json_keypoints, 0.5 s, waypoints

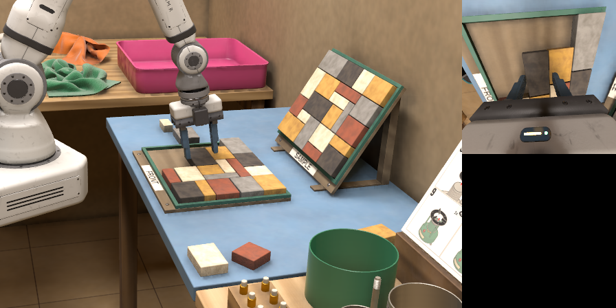R 418 -173 43, 14 -6 -99, 90 -41 15, 54. Camera -619 -1353 661, 64 67 -37, 73 -68 5
{"arm": {"points": [401.6, -165.3, 162.1, 384.3, -157.8, 37.9, 451.3, -188.1, 49.0]}}

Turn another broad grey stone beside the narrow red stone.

{"arm": {"points": [448.1, -97.5, 189.3, 418.6, -84.3, 66.1, 496.2, -119.5, 73.4]}}
